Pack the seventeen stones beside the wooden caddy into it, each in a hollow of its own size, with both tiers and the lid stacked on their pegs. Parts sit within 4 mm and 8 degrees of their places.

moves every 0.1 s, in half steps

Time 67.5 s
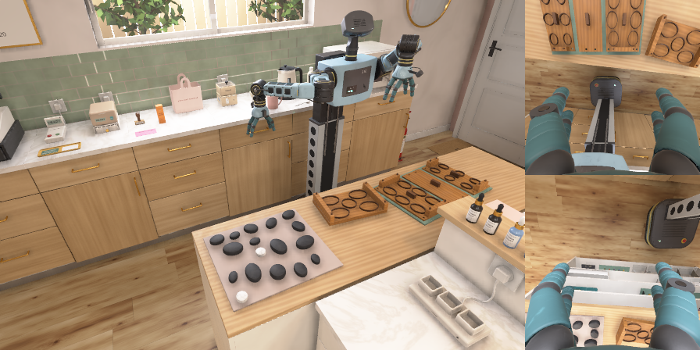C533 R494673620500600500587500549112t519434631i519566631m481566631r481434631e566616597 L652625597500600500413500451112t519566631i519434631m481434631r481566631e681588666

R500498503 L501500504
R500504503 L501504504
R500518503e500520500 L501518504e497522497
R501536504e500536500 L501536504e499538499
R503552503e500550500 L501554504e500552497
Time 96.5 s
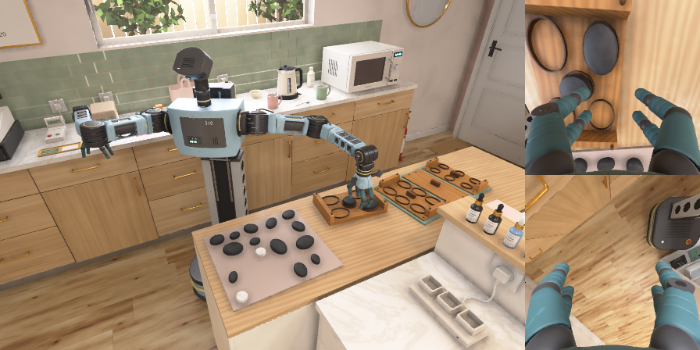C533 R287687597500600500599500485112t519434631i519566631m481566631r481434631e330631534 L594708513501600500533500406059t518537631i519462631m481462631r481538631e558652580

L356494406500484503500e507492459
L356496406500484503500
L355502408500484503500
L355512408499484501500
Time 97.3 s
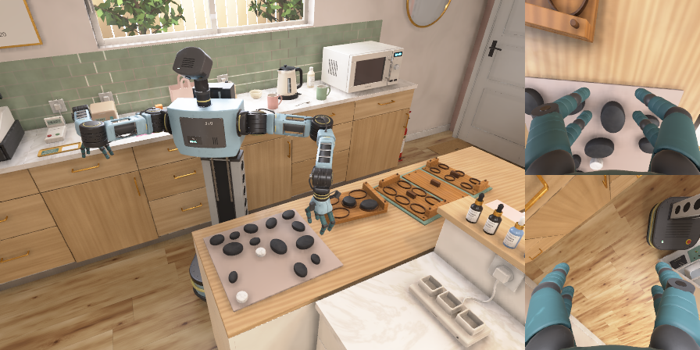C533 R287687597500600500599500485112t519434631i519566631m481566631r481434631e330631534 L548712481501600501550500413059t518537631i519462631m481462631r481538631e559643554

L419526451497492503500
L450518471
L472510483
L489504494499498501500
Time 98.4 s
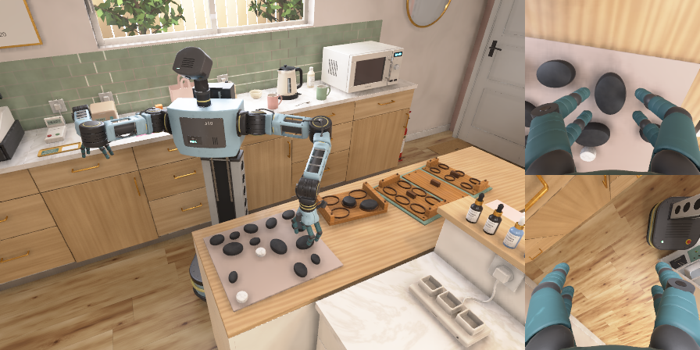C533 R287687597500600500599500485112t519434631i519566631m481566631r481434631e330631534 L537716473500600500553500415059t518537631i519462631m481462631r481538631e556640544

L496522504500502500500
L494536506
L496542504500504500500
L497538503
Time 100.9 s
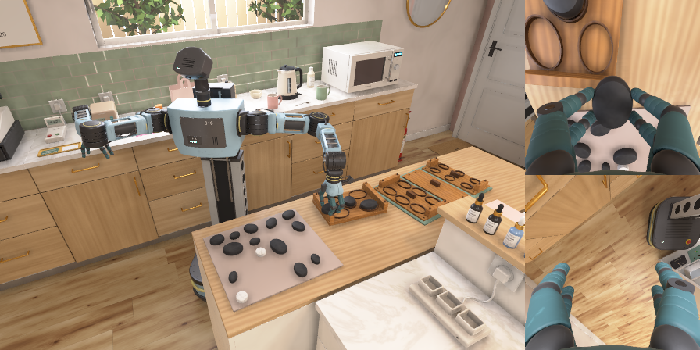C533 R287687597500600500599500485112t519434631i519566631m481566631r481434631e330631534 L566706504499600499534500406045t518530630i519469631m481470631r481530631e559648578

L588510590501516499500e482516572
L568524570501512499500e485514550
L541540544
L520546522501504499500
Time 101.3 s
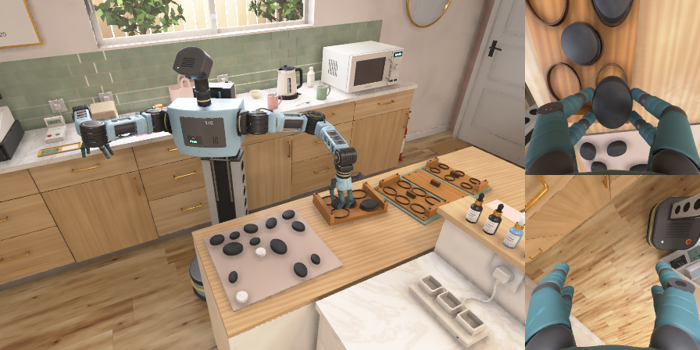C533 R287687597500600500599500485112t519434631i519566631m481566631r481434631e330631534 L577711515500600500528500404045t518530630i519469631m481470631r481530631e556651588

L507538510
L501522504
hold
hold
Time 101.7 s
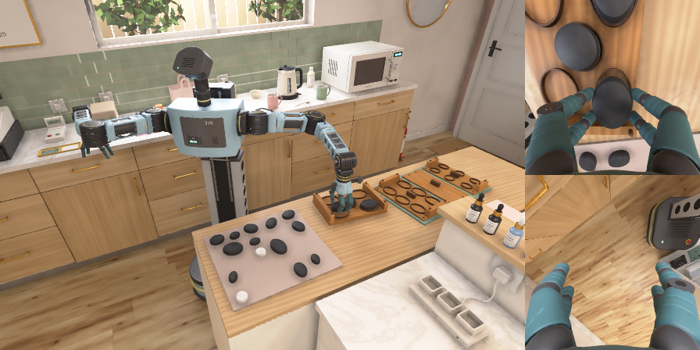C533 R287687597500600500599500485112t519434631i519566631m481566631r481434631e330631534 L578715516500600500527500404045t518530630i519469631m481470631r481530631e556651588

hold
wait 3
L500508500
L500518500
L500526500499502501500
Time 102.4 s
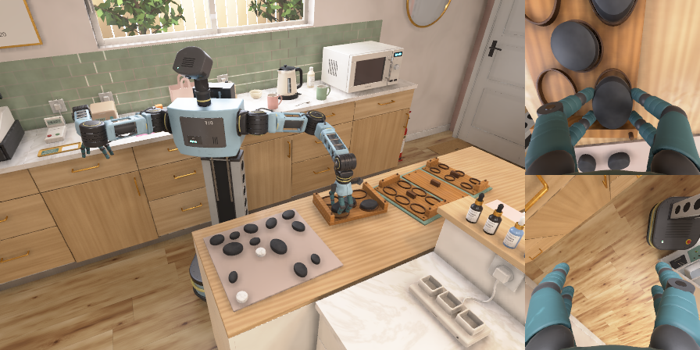C533 R287687597500600500599500485112t519434631i519566631m481566631r481434631e330631534 L578717515500600500527500404045t518530630i519469631m481470631r481530631e556651588

L500526500
L500520500
L499514501
L499506501
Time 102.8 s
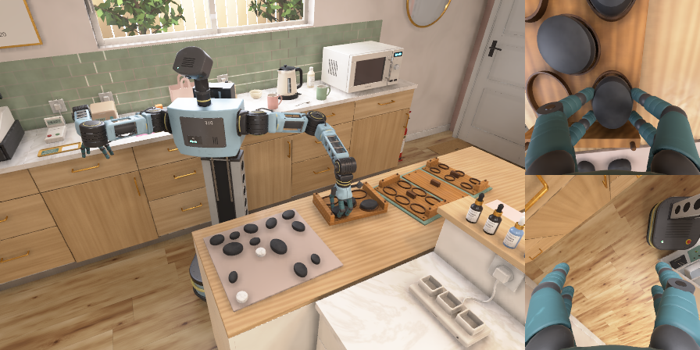C533 R287687597500600500599500485112t519434631i519566631m481566631r481434631e330631534 L578721515499600500527500404045t518530630i519469631m481470631r481530631e556651587

Lt500489498i500518496m500517496r500483496
Lt500496499i500506499m500506499r500494499
Lt500501500i500499500m500499500r500501500
Lt500503500i500497500m500497500r500503500
Lt500505500i500495500m500495500r500505500
Lt500505500i500495500m500494500r500506500
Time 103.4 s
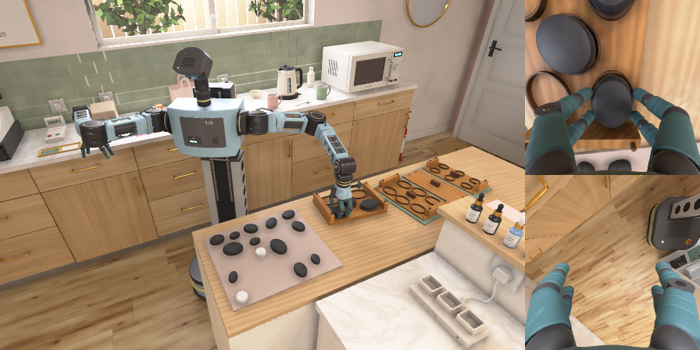C533 R287687597500600500599500485112t519434631i519566631m481566631r481434631e330631534 L578721515500600500527500404054t519535631i519465631m481466631r481534631e556651587

hold
Li500498500m500498500r500502500
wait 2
L500484503e497508506
L499466501i500499500m500499500r500501500
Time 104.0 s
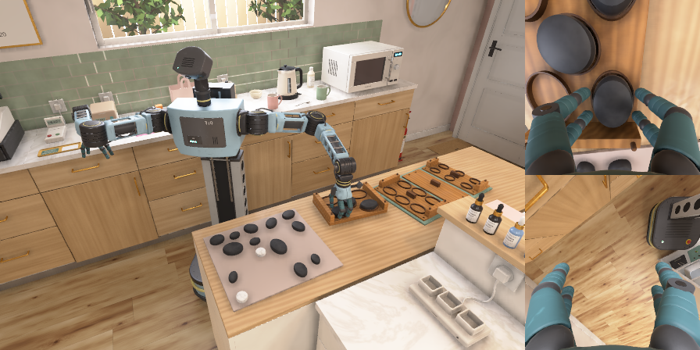C533 R287687597500600500599500485112t519434631i519566631m481566631r481434631e330631534 L578721515500600500527500404059t519537631i519463631m481463631r481537631e556651587

L489440497
L473426490
L436438476e503494494
L401462461500502500500e507496479
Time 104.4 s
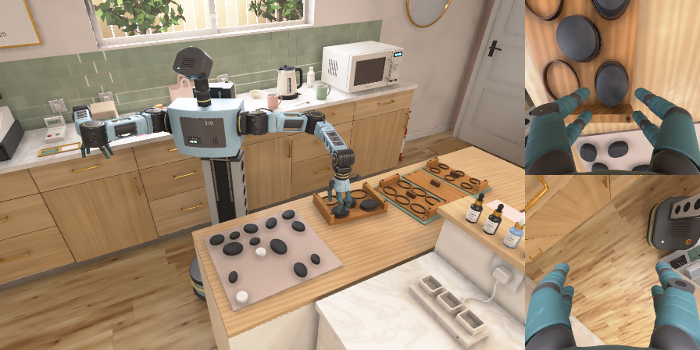C533 R287687597500600500599500485112t519434631i519566631m481566631r481434631e330631534 L573710513500600499527499404059t519537631i519462631m481463631r481537631e556650588

L370484450e511494460
L354498443501504501500e515490442
L343506440501504501500e516486424
L341510439e515480405
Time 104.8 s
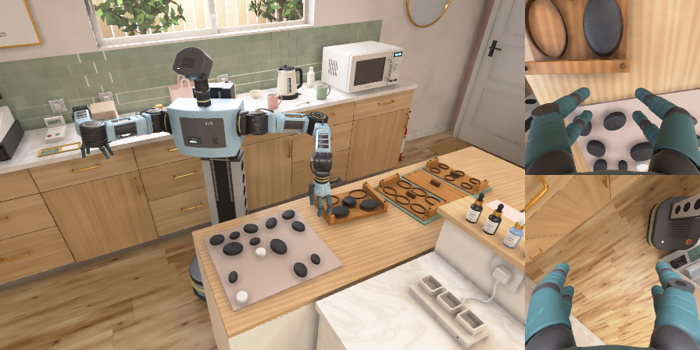C533 R287687597500600500599500485112t519434631i519566631m481566631r481434631e330631534 L550709504501600500525500403059t519537631i519462631m481463631r481537631e559649579

L338510439499504501500e509474388
L340512440e499468370
L340512440500504503500
L340512440
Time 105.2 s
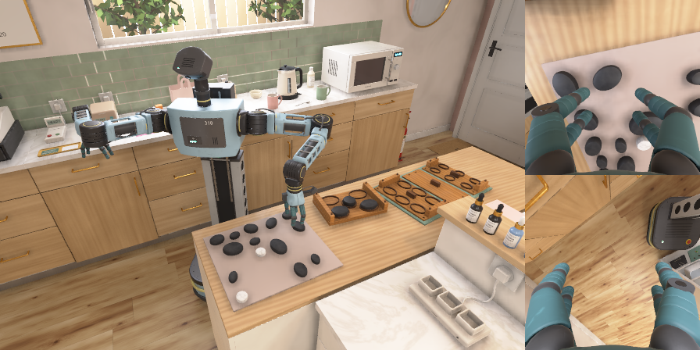C533 R287687597500600500599500485112t519434631i519566631m481566631r481434631e330631534 L523711492501600500523500403059t519537631i519462631m481462631r481537631e560644558

L340512440500504503500
L340512440
L338512439497504503500e413462349
L340512440e397470359
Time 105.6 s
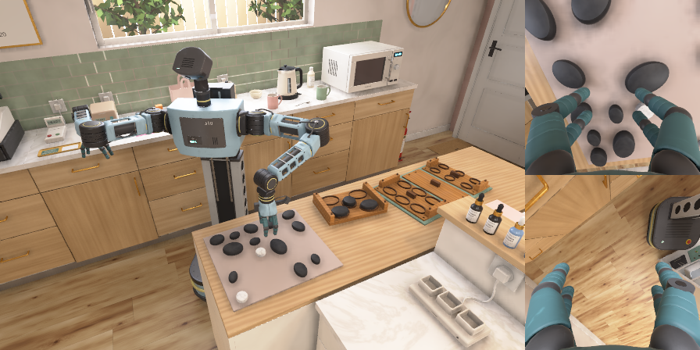C533 R287687597500600500599500485112t519434631i519566631m481566631r481434631e330631534 L497713481501600501521501402059t519537631i519462631m481462631r481537631e550637531

L345512443497502503500
L355510447497502503500
L379510457
L406508467497502503500
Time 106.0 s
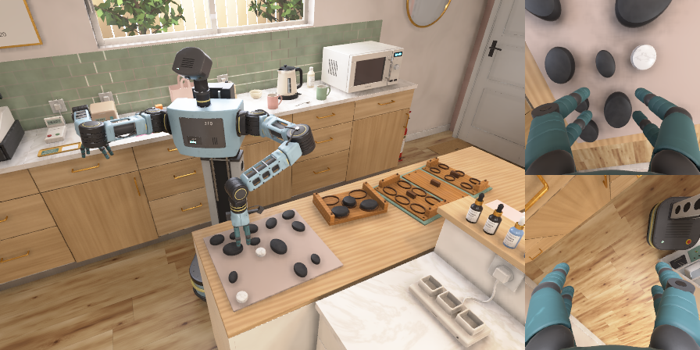C533 R287687597500600500599500485112t519434631i519566631m481566631r481434631e330631534 L472715471501600501520500402059t519537631i519462631m481462631r481537631e532634512

L440506478
L469504489
L487502496
hold
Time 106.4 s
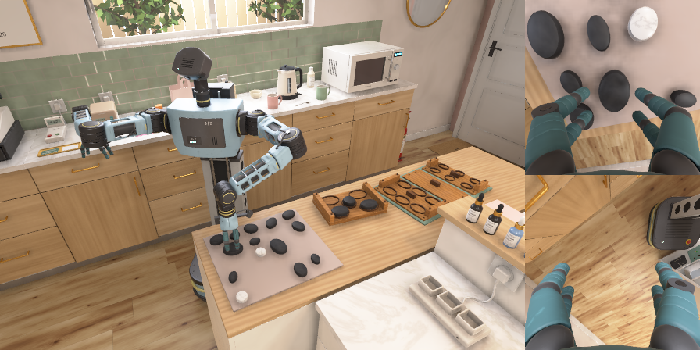C533 R286687597500600500599500485112t519434631i519566631m481566631r481434631e330631534 L464716468500600500519500402059t519537631i519462631m481462631r481537631e525635507

hold
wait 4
L504500501
hold
hold
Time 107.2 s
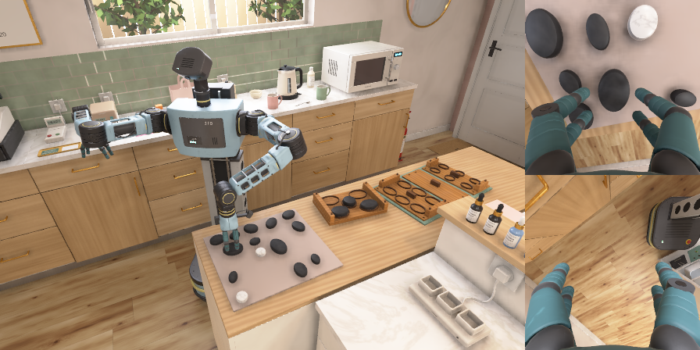C533 R287687597500600500599500485112t519434631i519566631m481566631r481434631e330631534 L464716468500600499519499402059t519537631i519462631m481462631r481537631e525635508

hold
L506510500
L507522499
L508536497501502501500
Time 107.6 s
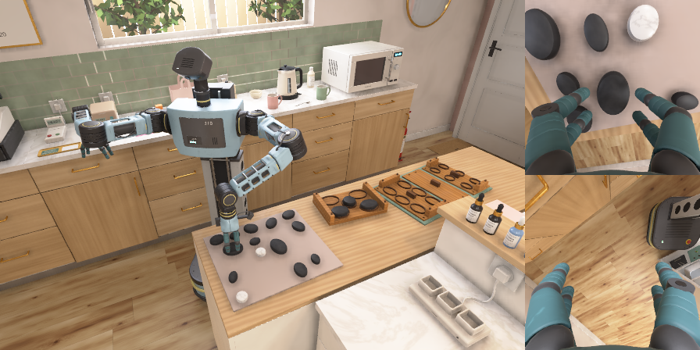C533 R287687597500600500599500485112t519434631i519566631m481566631r481434631e330631534 L465718468500600500519500402059t519537631i519462631m481462631r481537631e525636507

L507544499
L506540500
L503530503500500500500
hold
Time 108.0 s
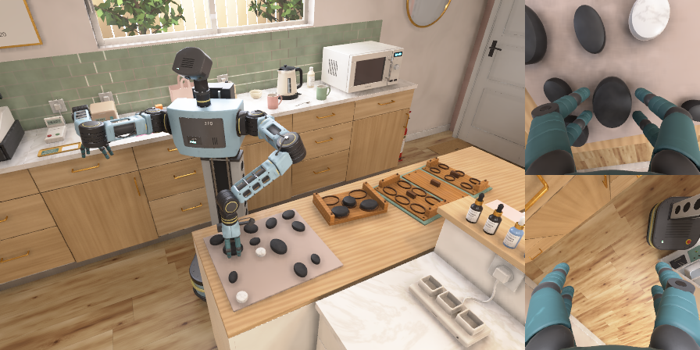C533 R287687597500600500599500485112t519434631i519566631m481566631r481434631e330631534 L466725467500600500518501402059t519537631i519462631m481462631r481537631e524639507

Lt500494500i500506500m500506500r500494500
Lt500498500i500502500m500502500r500498500
L501498501t500493500i500510499m500510499r500490499
Li500505500m500505500r500495500
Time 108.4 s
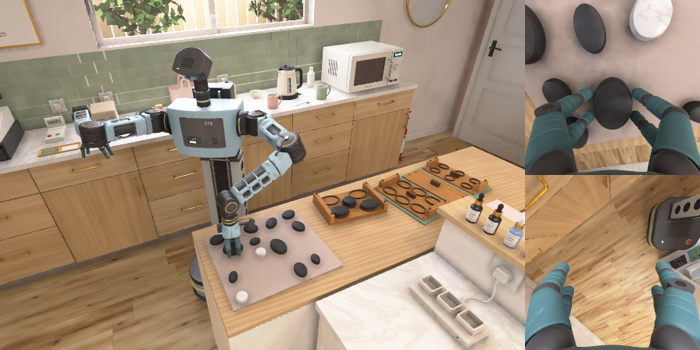C533 R287687597500600500599500485112t519434631i519566631m481566631r481434631e330631534 L466725467500600500518500402048t519532631i519468631m481468631r481532631e524639507

Li500505500m500505500r500495500
Li500504500m500505500r500495500
L501496501t500492498i500514497m500514497r500486497
L501484501t500486497i500522494m500523494r500478494
L504468501t500485496i500524493m500525493r500476493
L510446507t500486497
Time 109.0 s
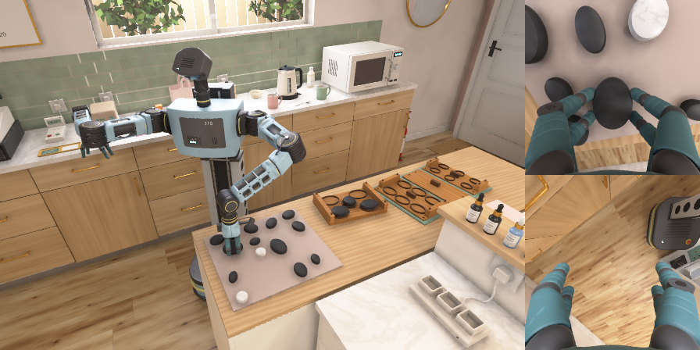C533 R287687597500600500599500485112t519434631i519566631m481566631r481434631e330631534 L466723467500600500518500402044t519530630i519470631m481470631r481530631e525639507

L523434514
L551442534500498500500e553470535
L581460552
L608476570
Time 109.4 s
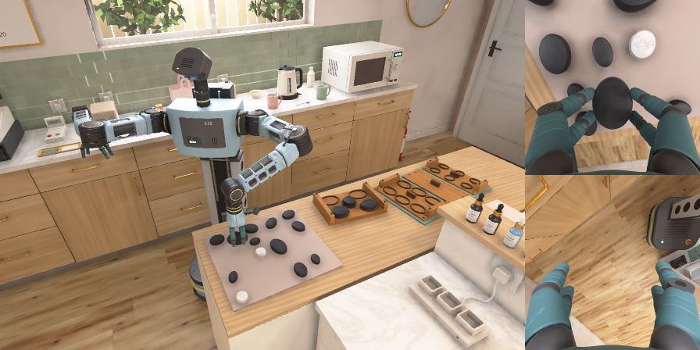C533 R286687597500600500599500485112t519434631i519566631m481566631r481434631e330631534 L473714472500600500519500402043t519530630i519470631m481470631r481530631e533634513

L625484581500498500500
L634486587501496499500
L636488589
L636486589501496499500
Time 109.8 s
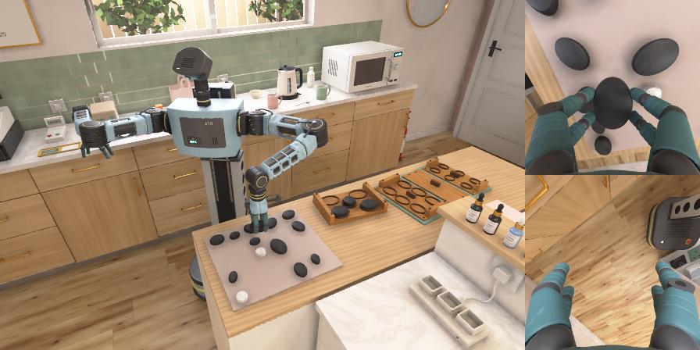C533 R287687597500600500599500485112t519434631i519566631m481566631r481434631e330631534 L494711486499600499521499402043t519530630i519470631m481470631r481530631e551637534

L635486591
L634486589501496499500
L634486589e518558678
L636486589504496499500
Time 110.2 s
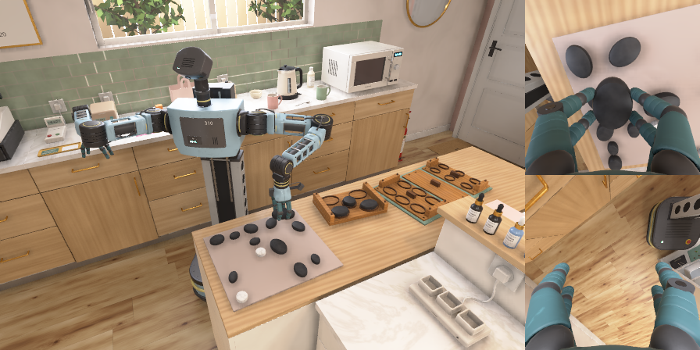C533 R287687597500600500599500485112t519434631i519566631m481566631r481434631e330631534 L517709501499600499523499403043t519530630i519470631m481470631r481530631e560645565

L636486589
L635488591503496497500
L635488591e457520632
L636488589501496499500e453514616
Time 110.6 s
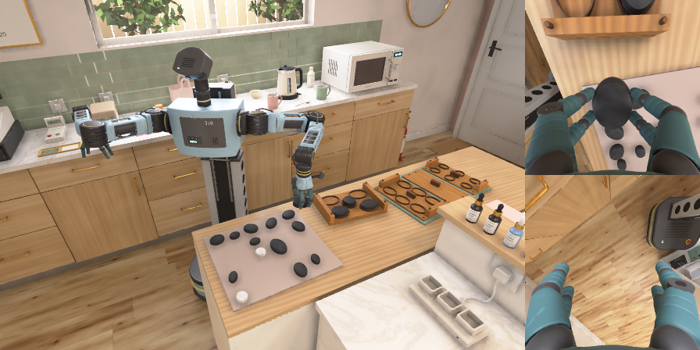C533 R287687597500600500599500485112t519434631i519566631m481566631r481434631e330631534 L539707516499600499524500403043t519530630i519470631m481470631r481530631e555652591

L636490589501496499500e453508597
L632496588
L625502584e468474561
L604514569503498497500e479470541
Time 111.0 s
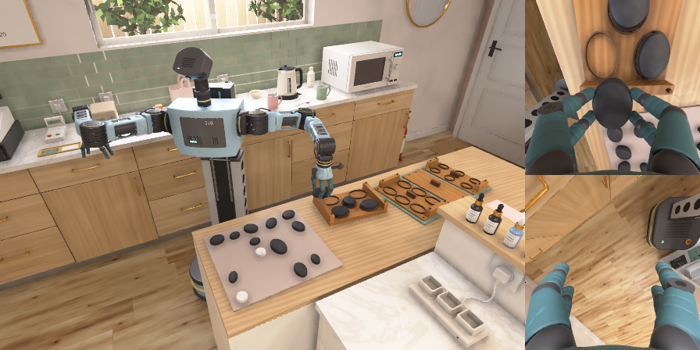C533 R287687597500600500599500485112t519434631i519566631m481566631r481434631e330631534 L561706531498600499526500403043t519530630i519470631m481470631r481530631e547652606

L580528553e487478524
L547542532e496482510
L524548518e501476504
L510538507e507472496
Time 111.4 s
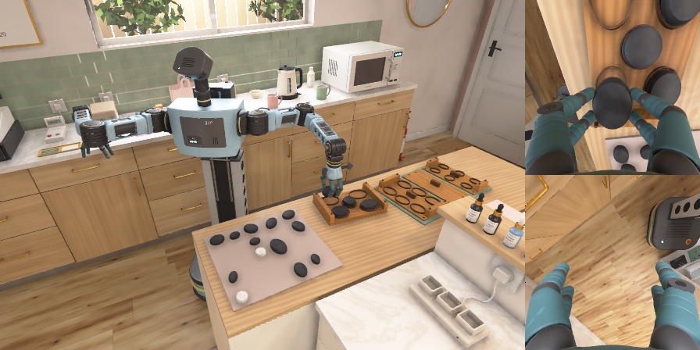C533 R287687597500600500599500485112t519434631i519566631m481566631r481434631e330631534 L572712538499600500527501404043t519530630i519470631m481470631r481530631e546648608

L503522503e506476497
Le503482500
L499502501
hold
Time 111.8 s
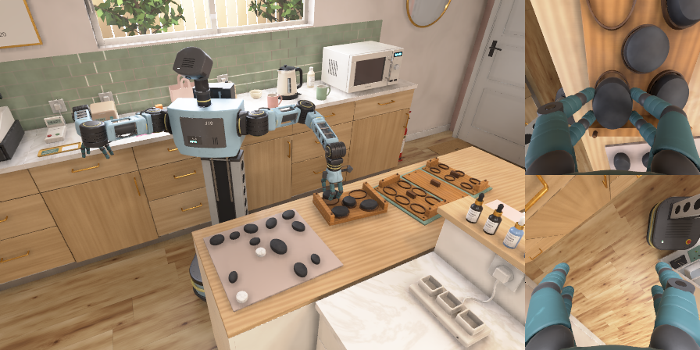C533 R287687597500600500599500485112t519434631i519566631m481566631r481434631e330631534 L572715538500600501527501404043t519530630i519470631m481470631r481530631e547645608

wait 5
L497498500
hold
hold
hold
hold
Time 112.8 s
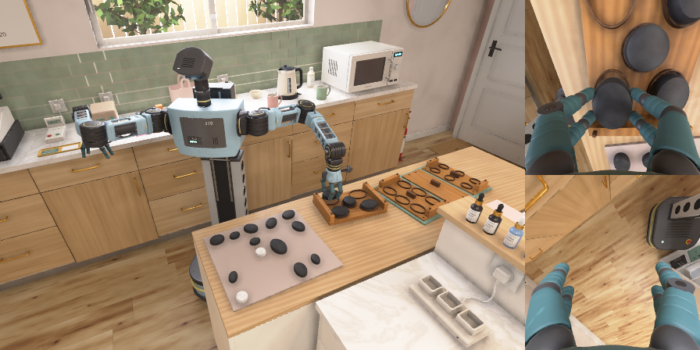C533 R287687597500600500599500485112t519434631i519566631m481566631r481434631e330631534 L572715538500600501527501404043t519530630i519470631m481470631r481530631e547645608

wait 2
L499508501
L499518501497498500500e501492499
L499526501e506486491
L499526501e507482490
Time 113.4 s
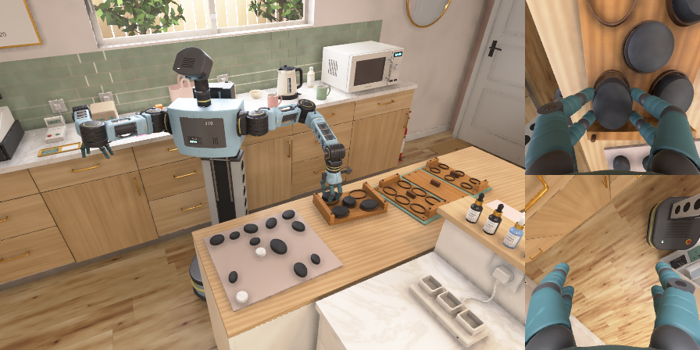C533 R287687597500600500599500485112t519434631i519566631m481566631r481434631e330631534 L572718538500600500527500404043t519530630i519470631m481470631r481530631e547644607

L499520501e506488491
L499512501e503498494
L501506501
Lt499490499i501517496m501518496r501482496
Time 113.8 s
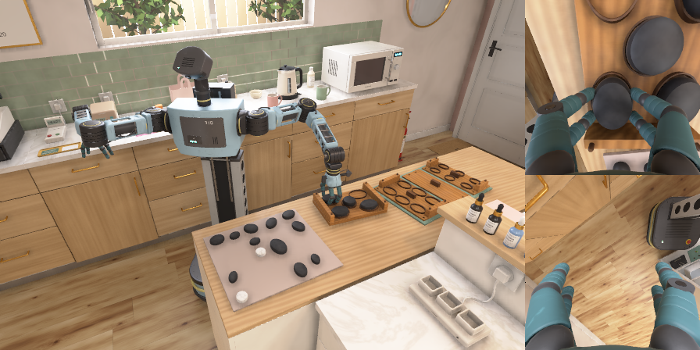C533 R287687597500600500599500485112t519434631i519566631m481566631r481434631e330630534 L572721538500600500528500404043t519530630i519470631m481470631r481530631e548642606

Lt500497500i500506499m500506499r500494499
Lt500501500i500499500m500499500r500501500
Lt500503500i500497500m500497500r500503500
Lt500504500i500495500m500495500r500504500
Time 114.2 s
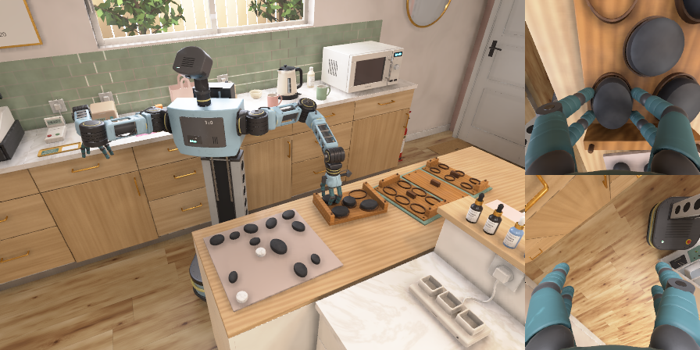C533 R287687597500600500599500485112t519434631i519566631m481566631r481434631e330630534 L572721538500600500528500404049t519533631i519468631m481467631r481533631e548642606

Lt500505500i500494500m500494500r500505500
L499500501m500496500
Lr500502500
Li500499500
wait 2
